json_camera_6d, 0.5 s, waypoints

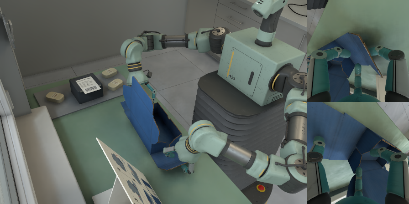R -50 11 1224, 17 97 19, 39 11 -92, 98, tips 0 -91 143, 32 22 140, -34 24 141. L 94 204 1030, -23 44 87, 38 86 -34, 41, tips 0 32 136, 23 -14 133, -23 -13 133. Base. Camera 839, 4 -78 -63
{"right": {"position": [-0.050, 0.011, 1.224], "rotation": [0.905, -0.233, 0.355, 0.387, 0.111, -0.915], "gripper": 0.098, "thumb": [0.000, -0.091, 0.143], "index": [0.032, 0.022, 0.140], "middle": [-0.034, 0.024, 0.141]}, "left": {"position": [0.094, 0.204, 1.030], "rotation": [0.897, -0.253, 0.362, 0.379, 0.862, -0.336], "gripper": 0.041, "thumb": [0.000, 0.032, 0.136], "index": [0.023, -0.014, 0.133], "middle": [-0.023, -0.013, 0.133]}, "base": [0.000, 0.000, 0.000]}

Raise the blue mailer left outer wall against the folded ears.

{"right": {"position": [-0.049, 0.023, 1.235], "rotation": [0.905, -0.251, 0.344, 0.375, 0.084, -0.923], "gripper": 0.102, "thumb": [0.000, -0.096, 0.140], "index": [0.035, 0.020, 0.141], "middle": [-0.034, 0.020, 0.141]}, "left": {"position": [0.093, 0.205, 1.030], "rotation": [0.897, -0.255, 0.361, 0.380, 0.861, -0.337], "gripper": 0.037, "thumb": [0.000, 0.026, 0.132], "index": [0.023, -0.014, 0.132], "middle": [-0.024, -0.014, 0.133]}, "base": [0.000, 0.000, 0.000]}
